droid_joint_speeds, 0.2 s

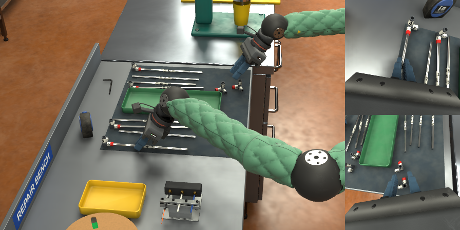R joints 77 -8 -79 60 -110 55 5, 901 427 947, 30 55 -78, 88 -47 0, 27. L joints 63 73 -67 74 -125 62 54, 842 873 899, 40 40 -82, 71 -71 0, 7. Torso joints 653. Camera -308 1536 1990, 66 -46 -60, -60 -80 -5

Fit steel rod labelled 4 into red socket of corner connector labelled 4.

[0.00, 0.00, 0.00, 0.00, 0.00, 0.00, 0.00, 0.75, 0.00, -0.01, 0.00, -0.01, 0.00, 0.00, 0.00, 0.81, 0.000]
